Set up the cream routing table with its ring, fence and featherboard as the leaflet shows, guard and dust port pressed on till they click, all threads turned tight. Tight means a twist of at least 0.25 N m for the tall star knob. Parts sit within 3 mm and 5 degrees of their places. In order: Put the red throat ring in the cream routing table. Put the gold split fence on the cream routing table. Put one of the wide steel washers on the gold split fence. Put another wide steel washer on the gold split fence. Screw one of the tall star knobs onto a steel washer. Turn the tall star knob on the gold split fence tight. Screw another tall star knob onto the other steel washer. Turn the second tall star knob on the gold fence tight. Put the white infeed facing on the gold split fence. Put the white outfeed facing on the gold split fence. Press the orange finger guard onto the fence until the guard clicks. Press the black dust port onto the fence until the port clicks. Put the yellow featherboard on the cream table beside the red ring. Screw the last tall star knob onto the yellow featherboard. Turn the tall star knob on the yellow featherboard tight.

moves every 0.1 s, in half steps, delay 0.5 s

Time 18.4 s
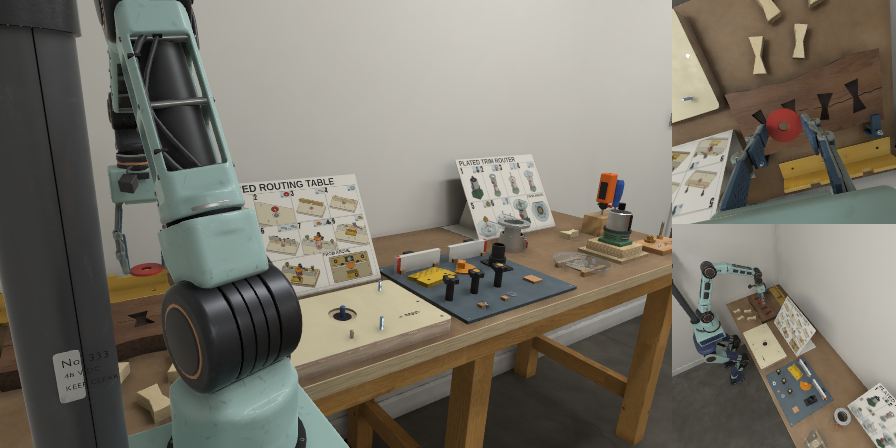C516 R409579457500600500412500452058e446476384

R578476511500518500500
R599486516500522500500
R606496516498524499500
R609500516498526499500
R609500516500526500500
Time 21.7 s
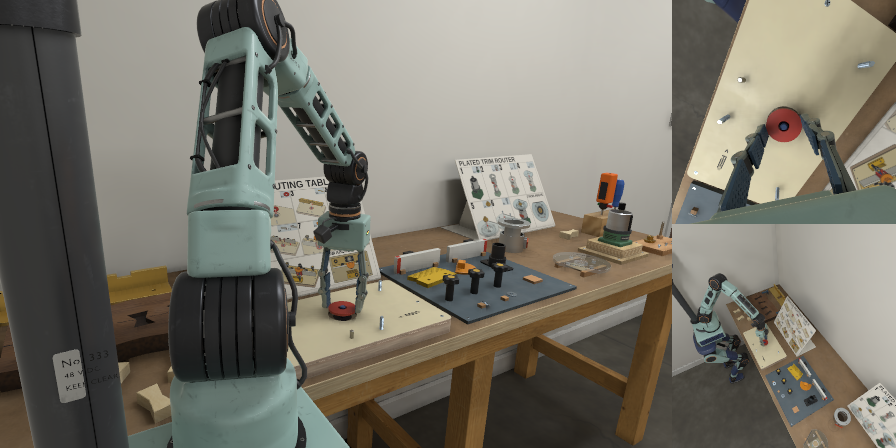C516 R505604467500600500404500528058e470482405

hold
hold
R500500500500500500510
hold
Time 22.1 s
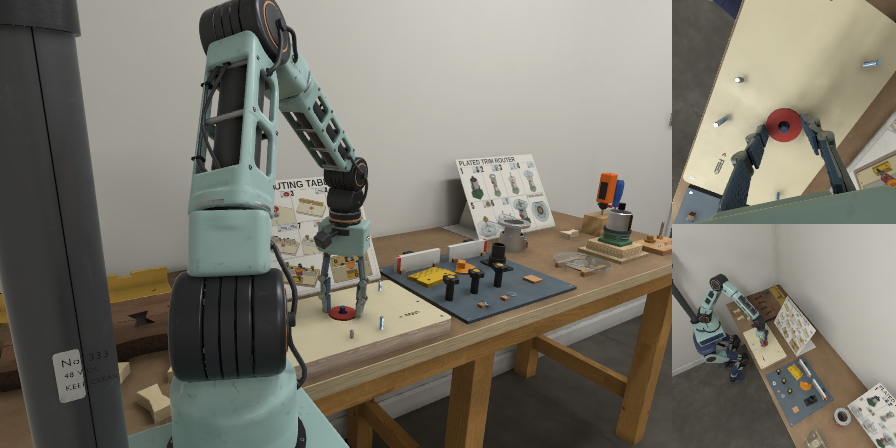C516 R506607467500600500404500528058e470483406

hold
hold
hold
hold
R497482500
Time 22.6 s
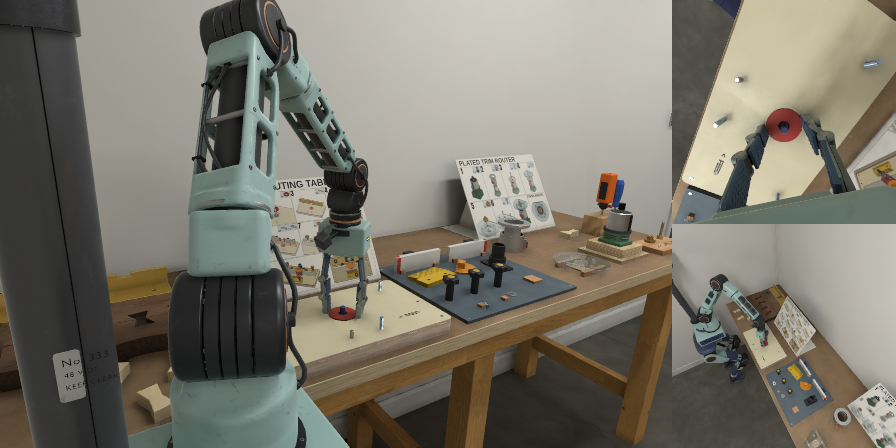C516 R506607467500600500404500528059e470483406

R494460501500498500500
R480436503498492499500
R464422506498484499500
R436430511500472497500
R415446513498462496462
